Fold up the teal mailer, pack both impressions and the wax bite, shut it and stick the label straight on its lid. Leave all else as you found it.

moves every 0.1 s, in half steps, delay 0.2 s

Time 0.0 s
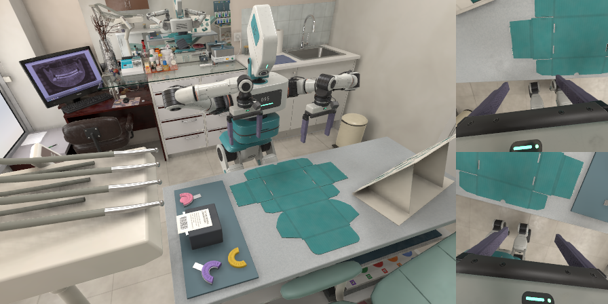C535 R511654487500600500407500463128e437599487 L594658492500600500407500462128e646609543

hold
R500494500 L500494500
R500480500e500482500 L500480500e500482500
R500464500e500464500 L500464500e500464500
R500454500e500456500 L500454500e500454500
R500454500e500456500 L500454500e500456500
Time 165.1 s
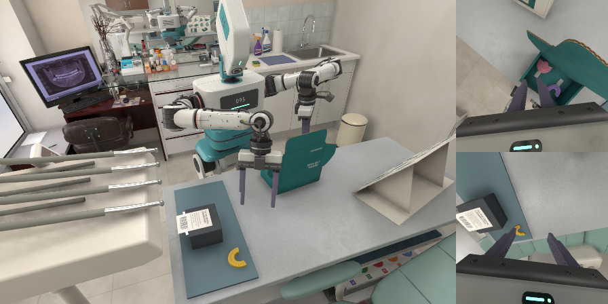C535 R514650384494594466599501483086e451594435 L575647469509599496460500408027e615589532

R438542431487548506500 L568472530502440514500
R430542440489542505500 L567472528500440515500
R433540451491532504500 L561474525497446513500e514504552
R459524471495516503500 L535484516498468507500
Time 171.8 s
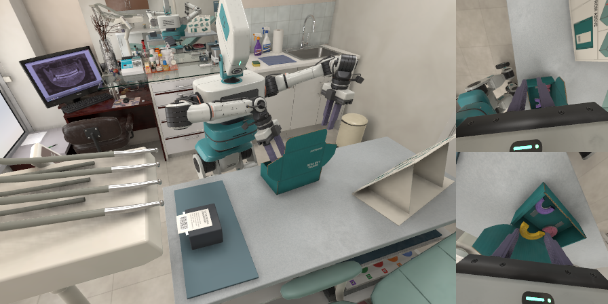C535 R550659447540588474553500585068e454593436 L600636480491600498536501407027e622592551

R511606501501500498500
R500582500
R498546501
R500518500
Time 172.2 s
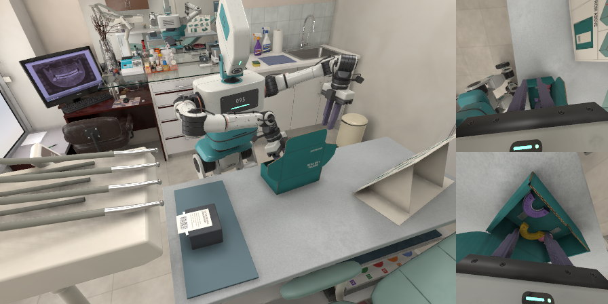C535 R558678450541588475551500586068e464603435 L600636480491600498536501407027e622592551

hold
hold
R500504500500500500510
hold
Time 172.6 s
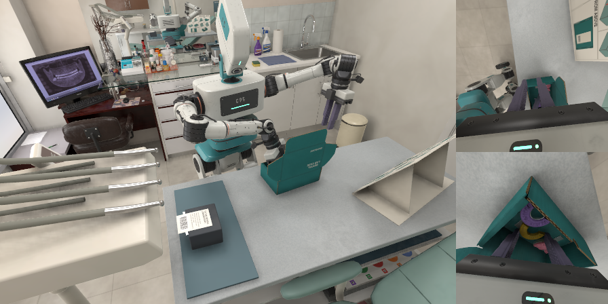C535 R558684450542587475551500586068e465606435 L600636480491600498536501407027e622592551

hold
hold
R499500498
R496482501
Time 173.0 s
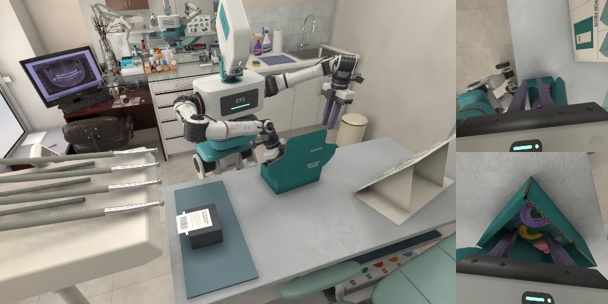C535 R558684450542587475551500586078e465606435 L600636480491600498536501407027e622592551

R491454504
R488424509e483454505
R491404513e484442510
R492404517503506503500e496442516 L500500500
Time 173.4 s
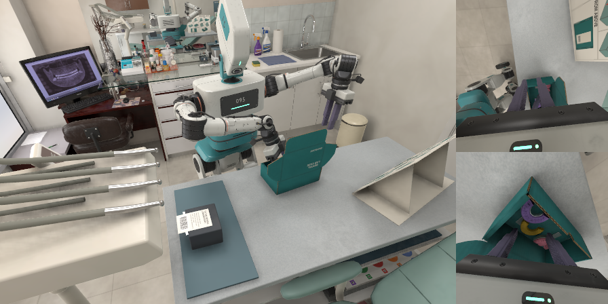C535 R557678451542587475551500586078e463604435 L600636480491600498536501407027e622592551

R487416522506516507500
R476440519510530514500
R464466512516546521460
R455480504520554522460
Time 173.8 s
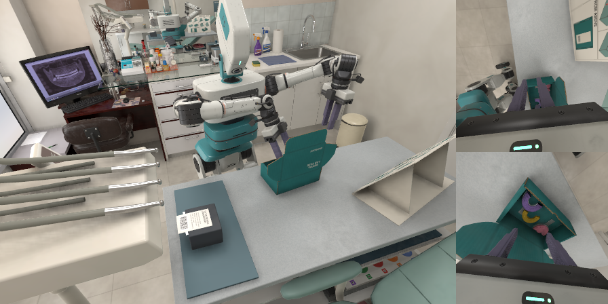C535 R555660454539589475556499583078e462592438 L600636480491600498536501407027e622592551

R451486496524556519460
R450488492527556516465e495492503
R452488490526556514500
R454488491528556511500
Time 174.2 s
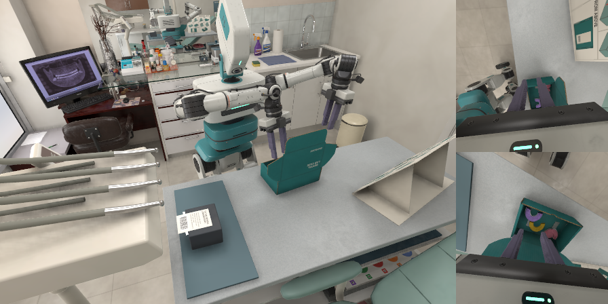C535 R546654455516596478583499556047e466587441 L600636480491600498536501407027e622592551

R457488493529556509500
R459488492530556504500
R461488494530554502500e453508486
R461488494531554498500e440510485
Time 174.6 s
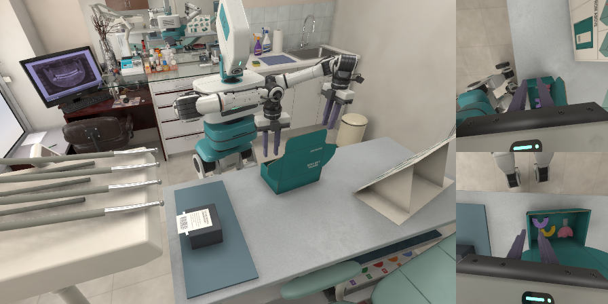C535 R535651453501600499599499511033e461588439 L600636480491600498536501407027e622592551

R463486493530556494500e430514485
R465486493529556492500e422518488
R467484492528554488500e413522492
R469484492527554487500e406524498
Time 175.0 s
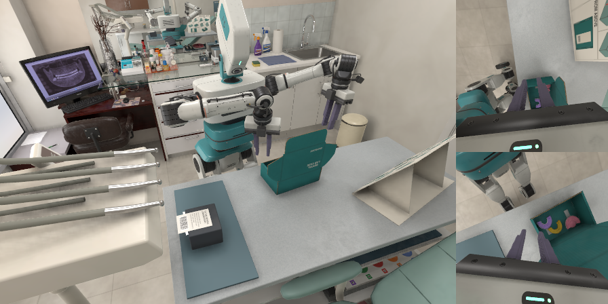C535 R527648452506598518597498474033e448591436 L600636480491600498536501407027e622592551

R468484490525556485500e402524505
R471484485524556481500e398524515
R472484481521554478500
R478486473519554476500 L491490475
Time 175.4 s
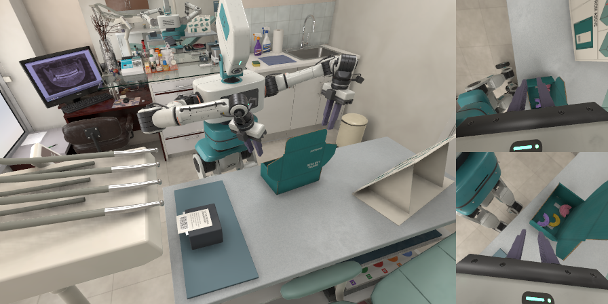C535 R520645450527591530577499436033e428595436 L600636480491600498536501407027e622592551

R488488462516554475500 L479476444499498498500
R502494452512554474500 L473474422498496499500
R514498444510550475500 L477480415498496499500
R530504434506534482500 L494496415498496499500
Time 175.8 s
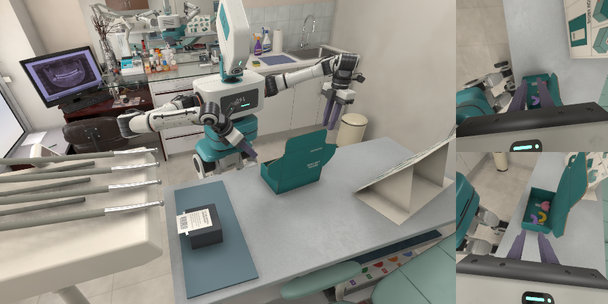C535 R516642443558578524539499408033e407602442 L597633472492600498537501407027e620590545

R544514418e532502479 L508514415498496499500
R537514436499502498500e539494477 L513520441
R518506473 L508510475
R501498498 L501500498496498499500
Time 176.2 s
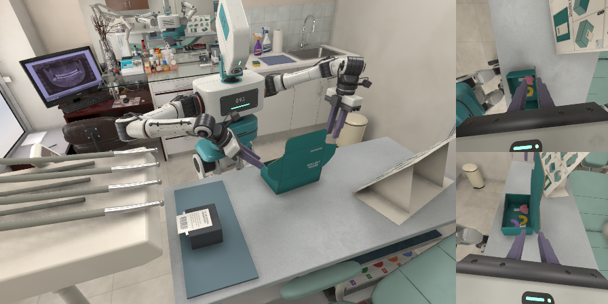C535 R523643427570571513520499402033e404606443 L597633454492600497540500408027e613587529

hold
hold
L500500500
hold
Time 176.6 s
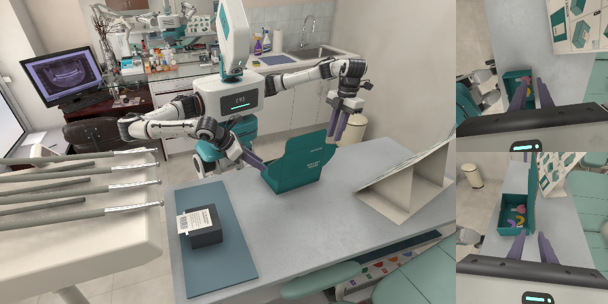C535 R523643426570570513520499402033e406606441 L597634453493600495541498409027e612588527

hold
hold
L502498499
hold
hold
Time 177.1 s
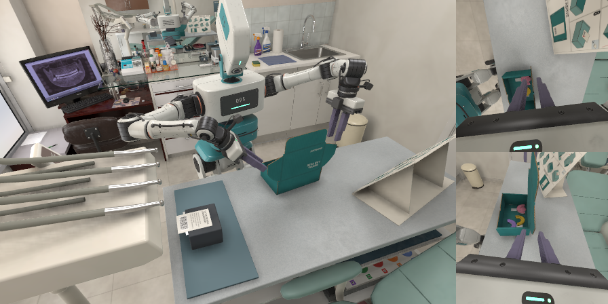C535 R524643426570570513520499402033e406606441 L597634453493600495541498409027e612588528

hold
R522522505 L498530499500504500500
R545544507 L497558495500508500500
R556554508 L498572494502508499500
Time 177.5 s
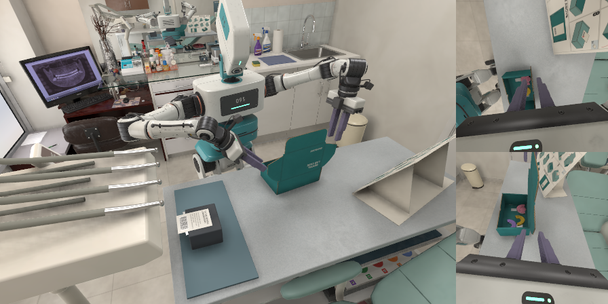C535 R523643426570570513520499402033e406606441 L597633453493600495541498409027e612588528

R549548506500502500467 L497564495500506500474e508520500
R528530503 L497538497500504500500
R509510502
L500500500
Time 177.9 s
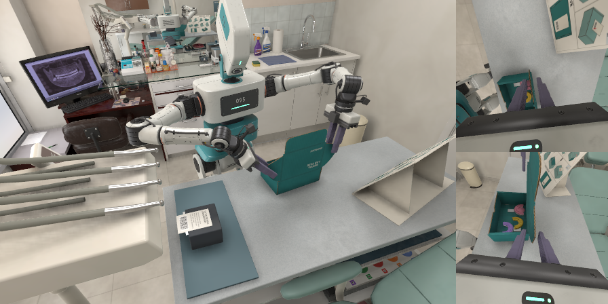C535 R534653428570571513519499402033e414608437 L597647452493600496536499407027e614593527

hold
hold
L501500502500498500500
R497500505 L499500504500488500500
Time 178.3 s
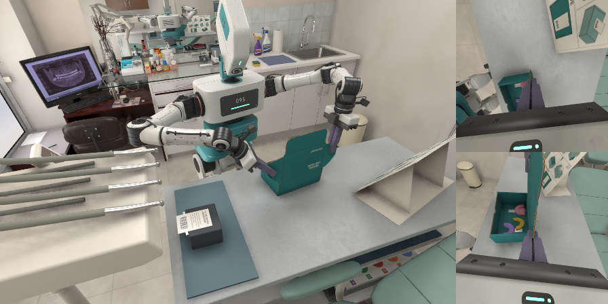C535 R535655428570570513519499402002e415608437 L596648451493600496535499406002e614593527

R495500512500504500500 L498500507501474502500
R494498516501518502500 L496500509501458502500
R497498513501536502500e483466513 L493498512501448502500
R499498513501546502500e491454513 L492496510501444502500
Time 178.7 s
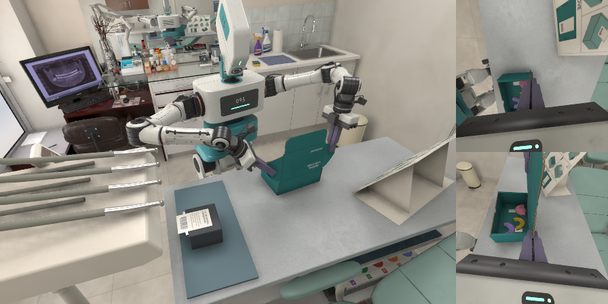C535 R535655430570570511516499401002e414608437 L596648452493600495548499412002e615593528

R501498510502550501500 L493496506502446501500
R506498507502554501500e526470497 L494496500502444501500
R509498502501558502500e546484486 L492496494502442499500
R514498496501560502500e572480481 L493496489500440500500
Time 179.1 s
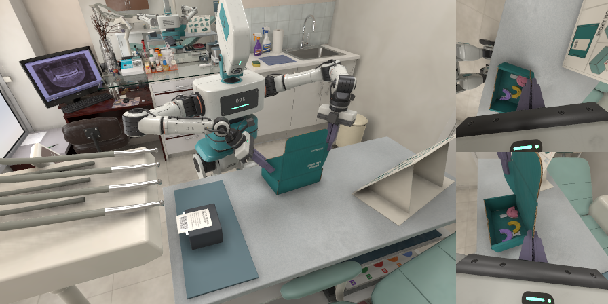C535 R535654432570570487482500402002e412600440 L594648454495600493578500438002e616592531

R518498491501560502500 L493498483500438500500
R521500486502562501500 L494498479500438500500
R525500483502562501500 L493498473500438500500
R525500483501560502500e626470506 L494500470500438500500
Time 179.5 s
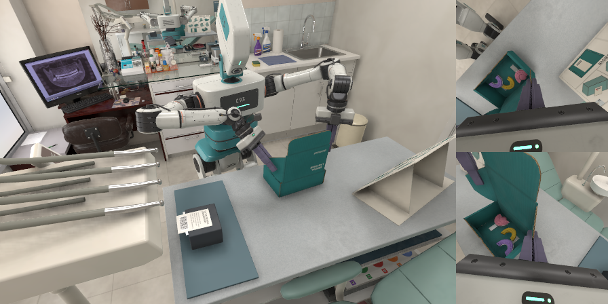C535 R538654432558570458441500419002e426596436 L593647451498600492598500479002e614589530

R526500481501558502500e622474515 L496500468500440500500e471484470
R525500477502556501500e609486521 L495498466500444500500
R524500475502552501500 L497498464500448500500
R521502476496536499500 L500500467495460497500
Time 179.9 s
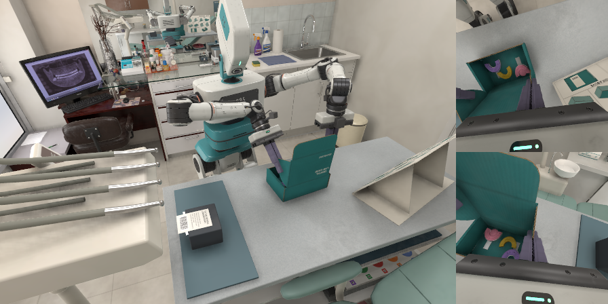C535 R544653427533571438411500453002e452590437 L591647445501600493597500524002e609587523

R515506477486516495500 L505504474484482494500
R509508479477502492500 L506506482475496490500
R507512481470500489500 L507510486470500487500
R506516482465500486500 L506516490463500485500
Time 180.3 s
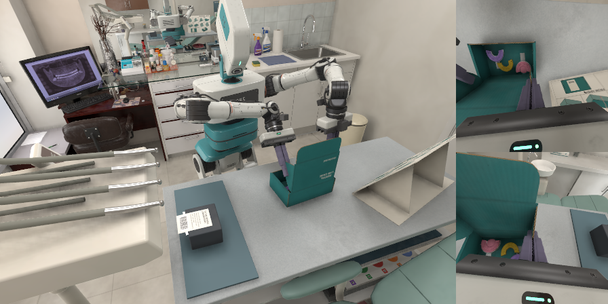C535 R548654422520566427403501474002e468590440 L592648438506599487589501545002e605585519

R506522484459500486500e544522511 L505522495457500485500
R503526487454502483500e561530519 L504528499454498481500
R502532491454502483500e568548521 L503536503454498481500
R501526496465502486500 L499530504463500487500
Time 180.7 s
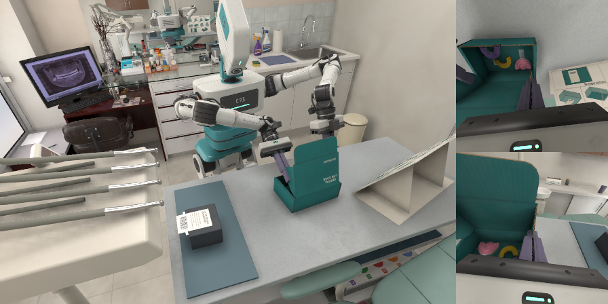C535 R549657419526544414404504473002e474594442 L593651436515592463589503545002e612585530

R500514500484502494500 L499516504
R500506500 L500504500
hold
hold
